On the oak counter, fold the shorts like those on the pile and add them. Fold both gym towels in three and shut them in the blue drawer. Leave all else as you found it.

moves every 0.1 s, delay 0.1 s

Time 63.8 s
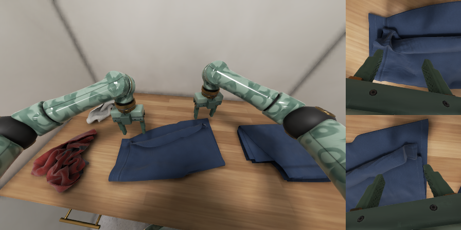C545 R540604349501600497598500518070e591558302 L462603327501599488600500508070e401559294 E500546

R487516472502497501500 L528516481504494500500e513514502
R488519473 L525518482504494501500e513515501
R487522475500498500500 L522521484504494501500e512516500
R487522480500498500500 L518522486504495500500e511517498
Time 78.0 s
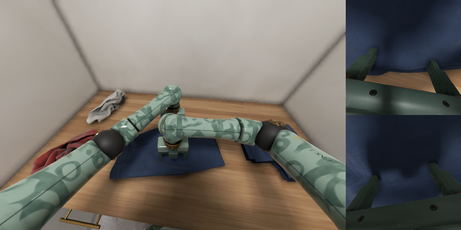C545 R503626309501600500600499501090e575571301 L502624351500600499400500498090e454578298 E500546

R500504499 L501504499
R500503499 L500503499
L500503499500500500497
L500503499500500500490
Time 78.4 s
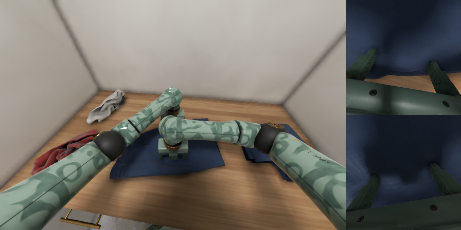C545 R503628310501600501600499502090e574573301 L502626351500600500400500498090e454579297 E500546

L501502499500500499505
L500503500500500499509
L500503500
hold
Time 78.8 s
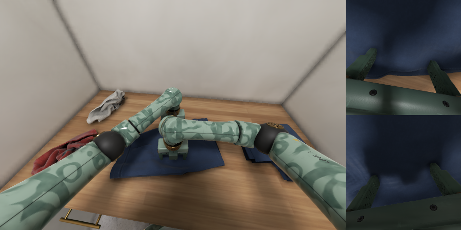C545 R503628310501600501600499502090e574573301 L502626351500600500400500499090e454579297 E500546

hold
hold
R500502500499500500497 L500502499500500499497
L500502499500500499496
R500502499500500500497
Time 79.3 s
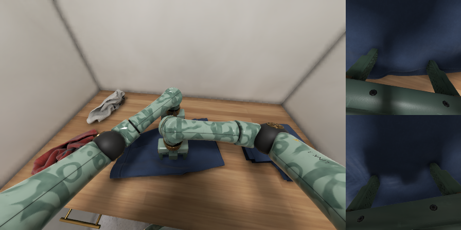C545 R503628310500600500600500502088e574573301 L502626351500600500400500499086e454579297 E500546

L500503500499499500497
R501503500500500500497
L500503499500500499497
R501502500499500500497
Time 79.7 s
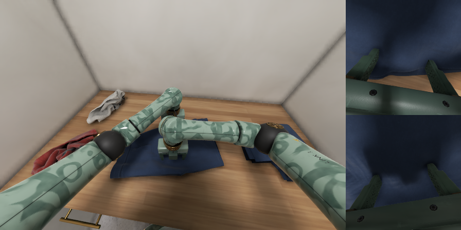C545 R503628310500600501600500502083e574573301 L502626351500600500400500498080e454578298 E500546

L500502499500500500497
R500503500500500500497
L501503500500500499497
R500502500500500500497
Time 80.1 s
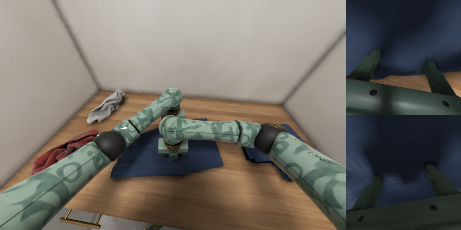C545 R503628310500600500600500502078e574573301 L502626351500600500400500498075e454579297 E500546

L500503499499500499497
R501503500500500500497
L500503499500499500497
R500502500500500500497
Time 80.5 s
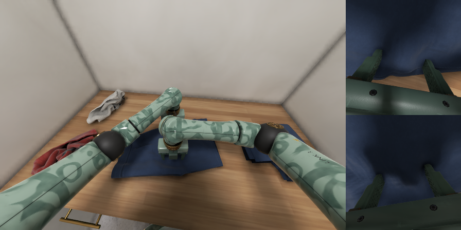C545 R503628310500600500600500502073e575573301 L502626351500600500400500499070e454578297 E500546

L500503500500500499497
R500503500500500500497
L500503499500500500497
R501502500499500500497
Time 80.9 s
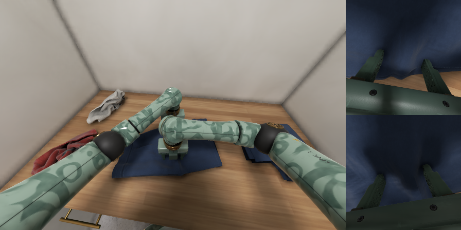C545 R503628310500600501600500502068e574573301 L502626351500600500400500498065e454579297 E500546

L500503500500500499497
R500503500500500500497
L500503499499499500497
R500502500500500500497
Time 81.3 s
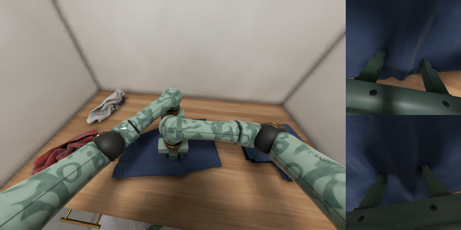C545 R503628310500600500600500502063e574573301 L502626351500600500400500498060e454579298 E500546

L500502500500500500497
R500503500500500500497 L500503500
L500503499500500499497
R501502499500500500497
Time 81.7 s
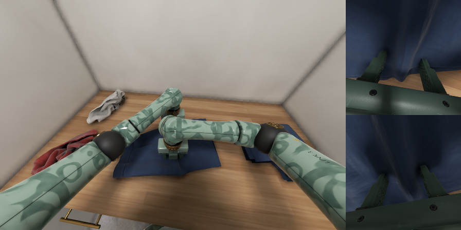C545 R503628310500600500600500502058e574573301 L502626351500600500400500498054e454579297 E500546

L500503500500500500497
R501503500500500500497
L500503499499500500497
R500503500499500500497
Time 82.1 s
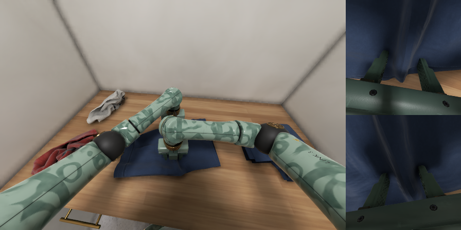C545 R503628310500600501600500502053e575573301 L502626351500600500400500498049e454578298 E500546

L500503500500500499497
R500502500500500500497
L500503499500499500497
R500503500500500500497
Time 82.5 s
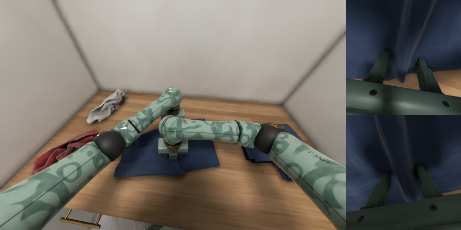C545 R503628310500600500600500502048e575573301 L502626351500600500400500499044e454579297 E500546

L500503499500500500497
R501502500500500500497
L500503500499500499497
R500503500500500500497
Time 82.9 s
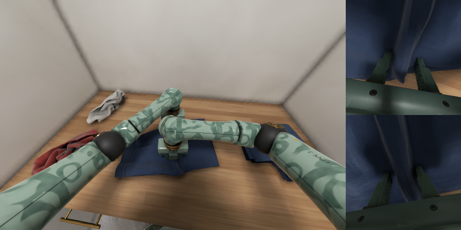C545 R503628310500600500600500502043e575573301 L502626351500600500400500498039e454579297 E500546

L500503499500500500497
R500503500500500500497
L500503500500500500497
R501502499499500500497
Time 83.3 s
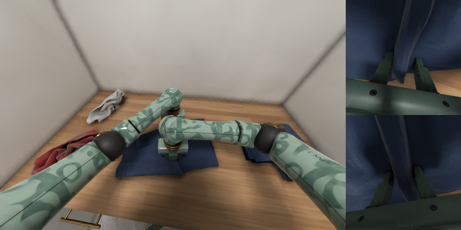C545 R503628310500600501600500502038e575573301 L502626351500600500400500499034e454579297 E500546

L500503500500499500497
R500503500500500500497
L500503499500500499497
R500503500500500500497
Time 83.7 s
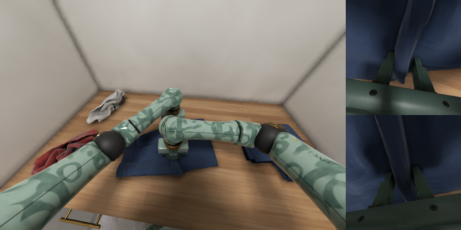C545 R503628310500600500600500502033e575573301 L502626351500600500400500498029e454579297 E500546

L500503499499500500497
R501503500500500500497
L500503500500500500497
R500502500500500500497
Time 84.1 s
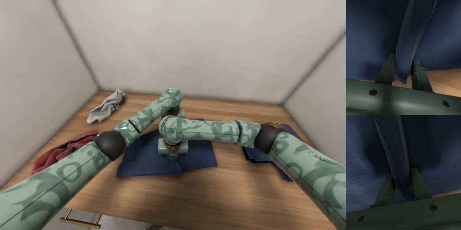C545 R503628310500600501600500502028e575573301 L502626351500600500400500498024e454578297 E500546

L499503499500500500497
R500503500499500500497
L499503499500499500497
R500503499500501500497
